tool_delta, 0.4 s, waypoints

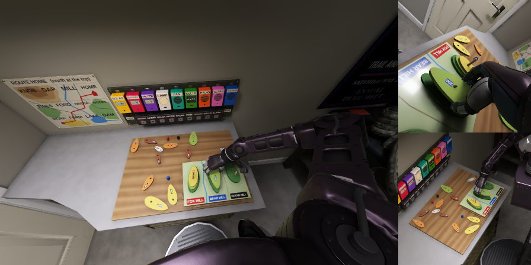R 70 602 260, 0 100 1, -99 0 -15, 45, tips 13 10 104, 18 67 105, 3 68 105, -10 67 102, -24 63 92. Base. Head -17 50. Camera 683, 0 77 64, 100 0 0

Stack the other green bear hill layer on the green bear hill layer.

R500500525500500500486t501519497i499489499m500493499r500498500l500500500 B500500500
